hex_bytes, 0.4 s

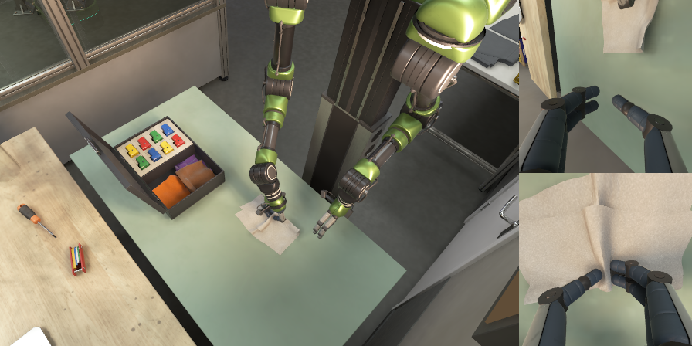R 90 1219 609, 0 100 1, -68 -1 74, 11, tips 0 -13 141, 12 15 144, -12 15 144. L 247 1108 494, -50 74 -45, 55 67 50, 18, tips 0 18 146, 12 -17 147, -12 -17 146. Base. Camera 2084, 2 83 55, 100 -3 0

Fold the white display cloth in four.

800800800800800800C9580077D83980086A82080086D82C800800800800800800DAB800800800800800800800800800800800800
